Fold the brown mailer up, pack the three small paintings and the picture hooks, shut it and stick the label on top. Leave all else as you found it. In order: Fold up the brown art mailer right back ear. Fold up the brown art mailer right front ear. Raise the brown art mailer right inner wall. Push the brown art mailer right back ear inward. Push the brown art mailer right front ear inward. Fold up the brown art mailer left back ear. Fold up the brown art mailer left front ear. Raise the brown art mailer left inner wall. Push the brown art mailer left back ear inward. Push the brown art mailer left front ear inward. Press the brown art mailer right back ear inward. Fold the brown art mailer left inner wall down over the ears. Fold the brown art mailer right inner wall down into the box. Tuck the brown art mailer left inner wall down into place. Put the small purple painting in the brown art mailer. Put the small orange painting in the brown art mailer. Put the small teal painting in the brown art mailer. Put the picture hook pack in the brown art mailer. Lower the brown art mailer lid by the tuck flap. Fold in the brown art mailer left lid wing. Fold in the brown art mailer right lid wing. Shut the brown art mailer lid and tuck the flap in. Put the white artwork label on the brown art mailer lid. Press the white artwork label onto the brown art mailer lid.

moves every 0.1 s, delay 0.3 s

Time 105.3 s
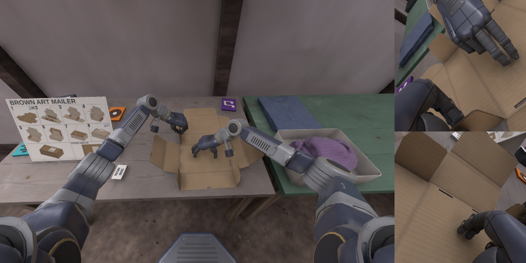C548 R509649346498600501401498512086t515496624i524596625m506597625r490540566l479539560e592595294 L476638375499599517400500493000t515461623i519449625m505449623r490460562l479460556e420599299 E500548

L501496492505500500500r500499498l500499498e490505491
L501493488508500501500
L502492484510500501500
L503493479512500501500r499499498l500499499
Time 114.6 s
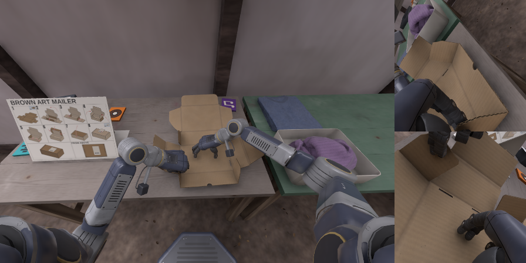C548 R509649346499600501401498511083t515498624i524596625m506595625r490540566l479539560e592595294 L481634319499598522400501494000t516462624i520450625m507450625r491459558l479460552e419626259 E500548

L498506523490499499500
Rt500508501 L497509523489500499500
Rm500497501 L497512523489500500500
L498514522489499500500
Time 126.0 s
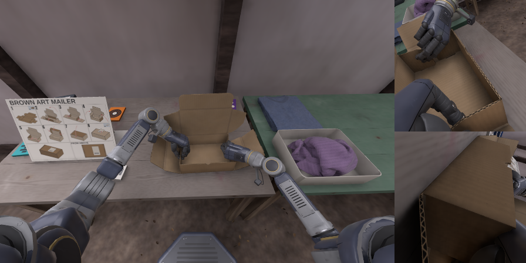C548 R537641355493543590400500492000t514541623i522553625m504552625r490543556l478542551e594620241 L480642340503596473400501494000t516464624i519449626m507448626r490457556l478458551e419610289 E500548

L500486500t499505500i504489500m501493500r500502507l500501504
L500477500t499499500i503496500r500501504l500501503e495490507
L497471500501500500500i503500499
L493467499502500499500t500498500r500500502l500500502
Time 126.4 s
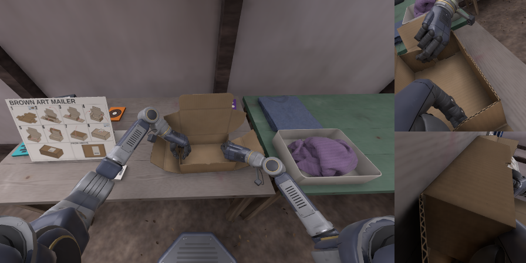C548 R537641355493543590400500492000t514541623i522553625m504552625r490543556l478542551e595619241 L480641339502596473400501493018t516471624i519440626m505438626r490459558l479460553e419609289 E500548

L485463499507499496500i501500500r500500502l500500502
L475460499511498494500
L469458499513497492500r500500502l500500502
L466461498514497492500m500500499r500500502
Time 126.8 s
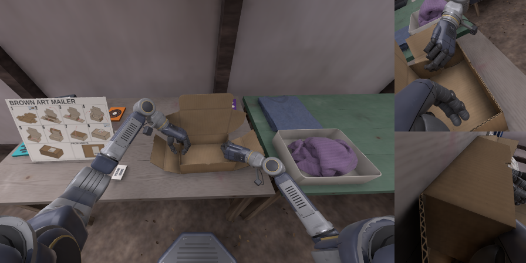C548 R537641354493543590400500492000t514541623i522553625m504552625r490543556l478542551e594620241 L479629339503597475400501493020t515471624i523436625m506436626r490460562l478461556e416606291 E500548

L463474498511498495500e481499484
L460491499507499498500l501500501e483499484
L458508499504500501500e487502483
L456521499501500503500e484500482
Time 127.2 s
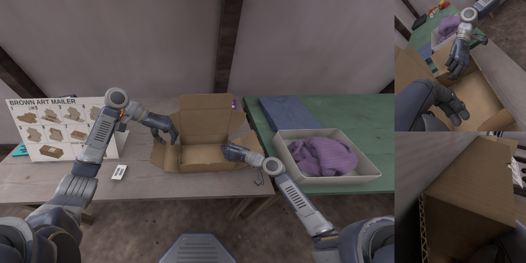C548 R537641355493543590400500492000t514541623i522553625m504552625r490543556l478542551e595620241 L466611340514599494401514491020t515471624i524436626m506436626r490460565l478461558e409606285 E500548

L459526499499500504500e482497482
L465527500499500503500e488499485
L480530500
L494531500500500501500
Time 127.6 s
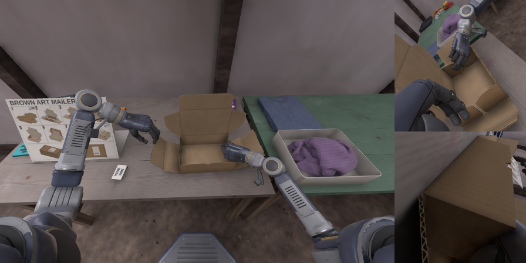C548 R537641355493543590400500492000t514541623i522553625m504552625r490543556l478542551e595620241 L448613339514599501401514491020t515471624i524436626m506436625r490460566l479461559e401606277 E500548

L501526500
L503518499
L502509499
hold
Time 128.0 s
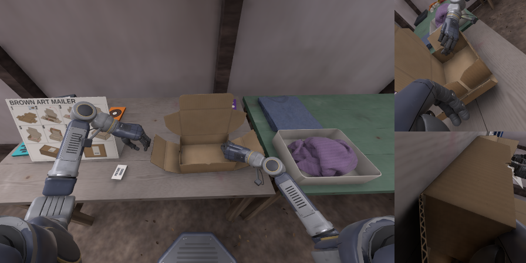C548 R537641355493543590400500492000t514541623i522553625m504552625r490543556l478542551e595620241 L438626339512599501401512491020t515471624i524436626m506436625r490460566l479461559e400608271 E500548

hold
hold
hold
hold
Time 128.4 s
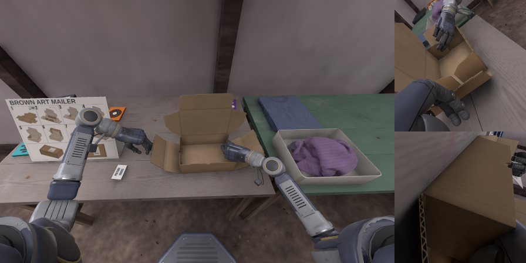C548 R537641355493543590400500492000t514541623i522553625m504552625r490543556l478542551e595620241 L438631339511599501401511491020t515471624i524436626m506436625r490460566l479461559e401610270 E500548

L501499499
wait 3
L509496502500501498500t500509500i500492499m500491500
L519491503500502494500t500512500i500488499m500488500
L532484504501502491500i500489500m500488500
L543481503501501489500m500492500e509503508
